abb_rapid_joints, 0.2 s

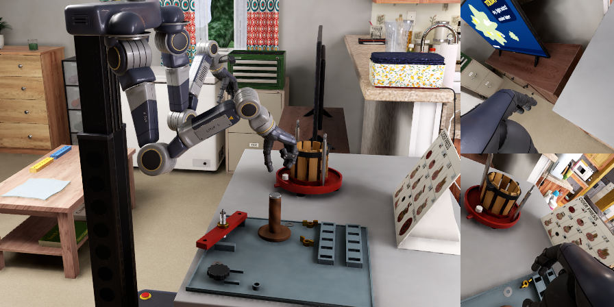R joints 36 28 -35 97 39 -86 -31, 508 -175 204, 2 2 -100, 76 65 3, 44, tips 15 18 124, 24 76 125, 7 76 125, -10 41 66, -22 39 59. L joints 45 9 17 134 0 -111 -1, 238 450 255, 0 -9 -100, -48 -87 9, 96, tips 15 12 123, 21 -106 124, 4 -106 125, -13 -107 122, -28 -104 102. Torso joints 699. Base. Camera 629 -1590 715, -18 93 -32, 98 18 -1
T_ROB_R: MoveAbsJ [35.8,27.5,-34.9,97.2,39.3,-86.4,-31.0], vmax, fine, tool0;
T_ROB_R: g_MoveTo 43.7;
T_ROB_R: Set_thumb [14.9,17.6,124.1];
T_ROB_R: Set_index [24.2,76.3,125.2];
T_ROB_R: Set_middle [6.7,76.4,125.0];
T_ROB_R: Set_ring [-9.8,40.6,66.4];
T_ROB_R: Set_little [-21.6,39.3,59.4];
T_ROB_L: MoveAbsJ [45.5,8.7,17.2,134.4,0.4,-110.6,-0.7], vmax, fine, tool0;
T_ROB_L: g_MoveTo 96.0;
T_ROB_L: Set_thumb [15.1,12.0,123.1];
T_ROB_L: Set_index [21.1,-105.7,124.2];
T_ROB_L: Set_middle [4.0,-106.2,125.3];
T_ROB_L: Set_ring [-12.5,-106.9,121.5];
T_ROB_L: Set_little [-28.1,-104.4,102.2];
Set_torso [698.7];
Set_base [0.0,0.0,0.0];

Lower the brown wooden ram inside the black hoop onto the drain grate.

T_ROB_R: MoveAbsJ [41.2,27.6,-34.1,93.3,42.2,-87.3,-39.8], vmax, fine, tool0;
T_ROB_R: g_MoveTo 45.3;
T_ROB_R: Set_thumb [14.9,17.1,124.1];
T_ROB_R: Set_index [24.2,76.8,125.1];
T_ROB_R: Set_middle [6.7,76.9,125.0];
T_ROB_R: Set_ring [-9.8,40.6,65.9];
T_ROB_R: Set_little [-21.3,39.3,59.1];
Set_base [0.0,0.1,0.0];
